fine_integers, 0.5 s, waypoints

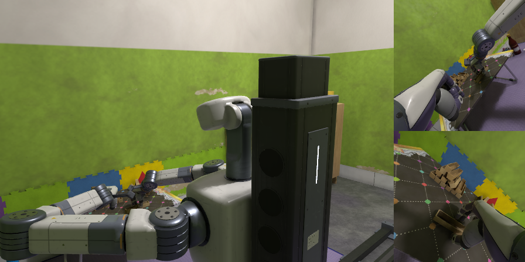R 806 -41 320, 17 1 -99, 98 4 17, 37, tips 15 21 124, 24 73 125, 6 73 125, -10 40 66, -22 39 59. L 629 143 442, 41 -23 -88, -77 43 -47, 0, tips 21 -44 80, 17 -48 124, 6 -43 75, -10 -40 66, -22 -39 60. Base. Camera -452 537 966, 77 -61 -19, -62 -78 -3
80563,-4105,32006,20869,21807,1874,3732,1488,2059,12436,2367,7278,12531,636,7304,12507,-993,4029,6578,-2170,3946,5930,62886,14266,44221,-14266,24455,-6088,0,2110,-4419,8026,1723,-4756,12442,587,-4334,7480,-990,-4029,6635,-2212,-3884,5984,0,0,0

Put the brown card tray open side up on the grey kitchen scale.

80562,-4106,31889,20871,21801,1875,2524,1492,2697,12435,2353,6560,12534,634,6571,12509,-995,4028,6585,-2148,3949,5942,62886,14268,44221,-14266,24455,-6090,0,2117,-4385,8072,1673,-4776,12468,591,-4360,7501,-1014,-3968,6693,-2199,-3880,6014,1,-23,0
